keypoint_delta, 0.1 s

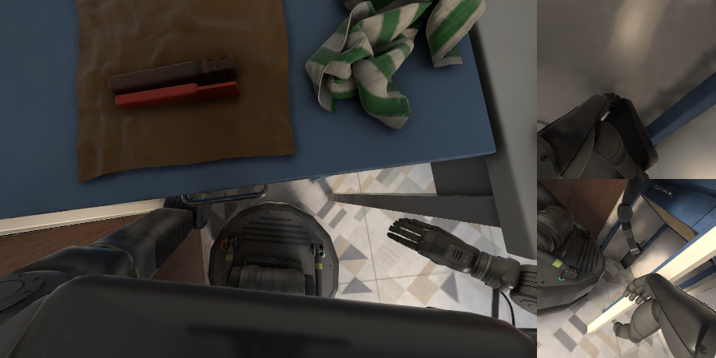R 351 532 -130, -19 98 10, -87 -21 45, 50, tips 15 14 124, 21 79 125, 4 79 125, -13 79 122, -27 82 110. L -379 667 338, -37 21 90, 92 1 38, 96, tips 16 26 116, 21 -117 117, 5 -116 120, -12 -115 118, -29 -110 98. Base. Head 5 55. Camera 969, -5 100 7, 100 5 0

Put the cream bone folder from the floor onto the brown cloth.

R500500500t500500500i500500500m500500500r500500500l500500500 L501498501499500500499501500t495482506i500522507m500514502r500512504l500500500 B500500500
